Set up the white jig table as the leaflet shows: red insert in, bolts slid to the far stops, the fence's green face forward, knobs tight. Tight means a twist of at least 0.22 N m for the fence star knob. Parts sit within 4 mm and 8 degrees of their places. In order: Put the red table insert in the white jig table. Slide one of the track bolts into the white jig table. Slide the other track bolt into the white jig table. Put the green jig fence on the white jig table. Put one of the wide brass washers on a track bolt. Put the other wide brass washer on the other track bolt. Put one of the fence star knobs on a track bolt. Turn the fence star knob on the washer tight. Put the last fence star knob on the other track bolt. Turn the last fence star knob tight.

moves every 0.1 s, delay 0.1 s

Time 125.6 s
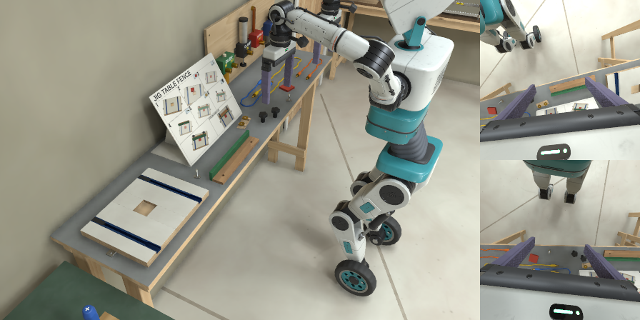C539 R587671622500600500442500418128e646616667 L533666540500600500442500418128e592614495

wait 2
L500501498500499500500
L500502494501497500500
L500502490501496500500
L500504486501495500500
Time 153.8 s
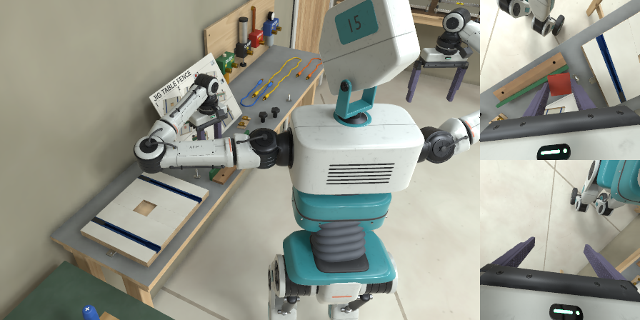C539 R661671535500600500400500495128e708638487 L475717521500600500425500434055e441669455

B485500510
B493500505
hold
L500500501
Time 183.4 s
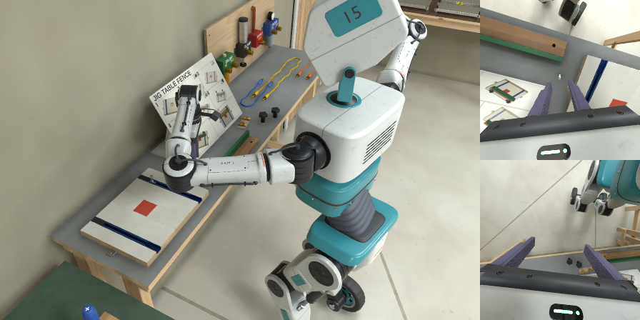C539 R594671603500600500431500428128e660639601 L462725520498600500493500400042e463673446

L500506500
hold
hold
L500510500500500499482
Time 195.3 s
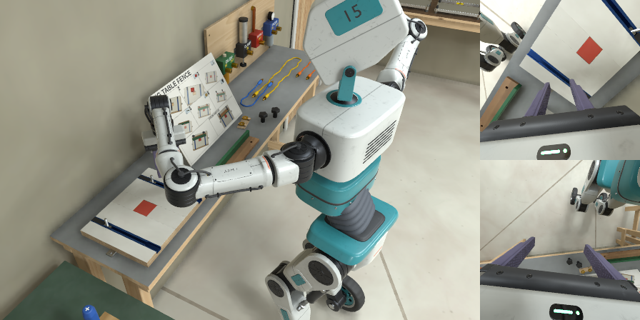C539 R594671603500600500431500428128e660638601 L446720504498600501403499474050e465668432

Re499500500 L538500535500517499500e494498526
L538500535501518499500e495497529
L538500535501518499500e496499531
L538500535500518499500e497500535
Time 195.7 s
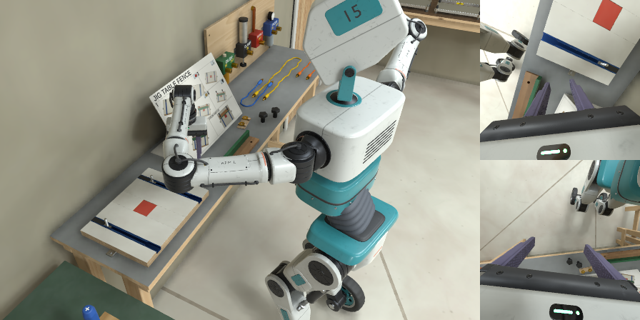C539 R594671603500600500431500428128e660638601 L463720520499600502400499501050e463667445

Re501499499 L538500535500518500500e499499537
L538500535501517500500e501500537
L538500534501517500500e504500540
L537500534500518500500e506499540
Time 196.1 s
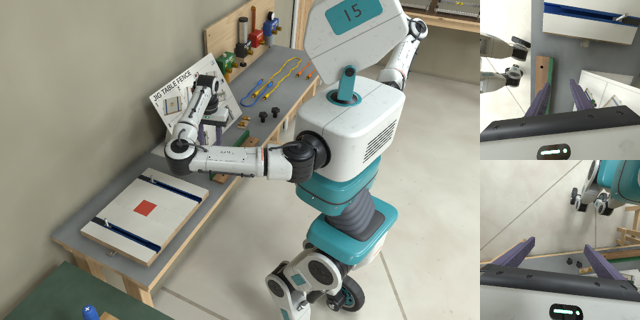C539 R594671603500600500431500428128e660638601 L480720536500600502404499528050e463667463

L535500533500517499500e508498538
L531502529500514499500
L520511518501509500500
L509518507501504500500
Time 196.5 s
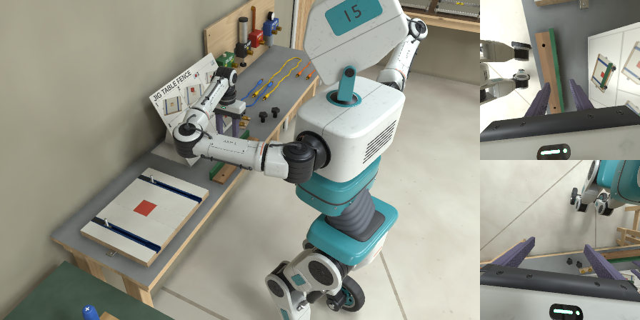C539 R594671603500600500431500428128e660638601 L493722548500600501412500548050e467667478

L502513502
hold
L500500500
hold
L500501500500500500484
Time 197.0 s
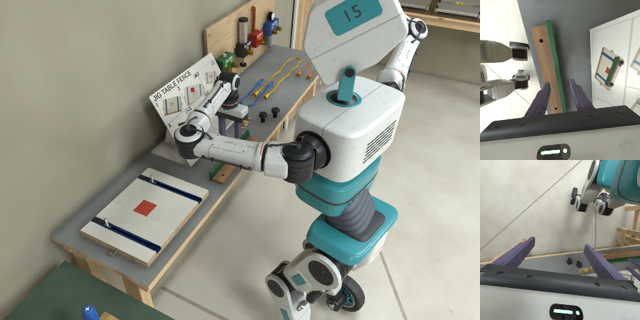C539 R594671603500600500431500428128e660638601 L493725549500600502413500549050e467669478

L500509499
L501517499499499500500
L501520499
L500519499499499500500
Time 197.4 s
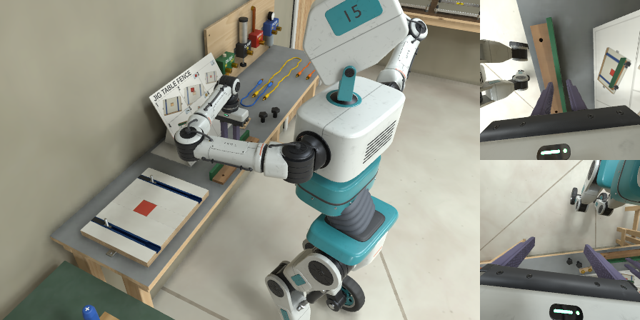C539 R594671603500600500431500428128e660638601 L494731548500600501412500548034e467672478

L500517499
L500513500
L500507500
L500502500
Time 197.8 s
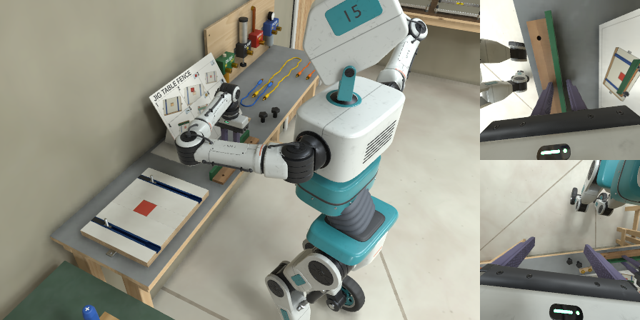C539 R594671603500600500431500428128e660638601 L494737548501600500412501547034e467675478

hold
L500500500500500501466
hold
L500499500500500500500
hold
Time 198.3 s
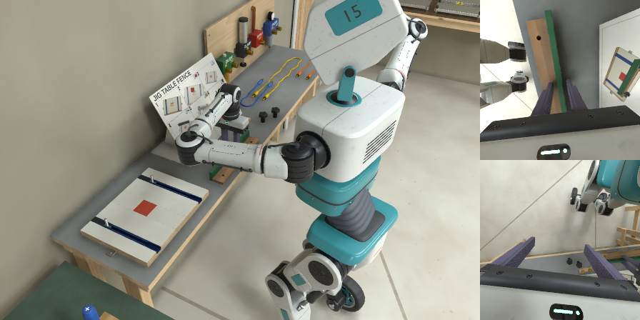C539 R594671603500600500431500428128e660638601 L494737548500600500412500547032e467675478

hold
hold
hold
hold
L500487500
